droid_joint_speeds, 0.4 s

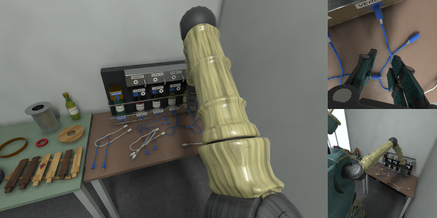R joints 127 30 -34 88 13 -32 8, 606 -783 87, -2 -10 -99, -88 -48 7, 34. Torso joints 638. Base. Head -42 37. Camera 115 -59 761, 59 -54 -60, -67 -74 0

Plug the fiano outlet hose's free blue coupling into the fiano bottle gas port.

[-0.08, -0.28, -0.20, 0.20, 0.61, -0.07, 1.00, 0.70, 0.005, -0.001, 0.000, -0.002, 0.00, 0.00]
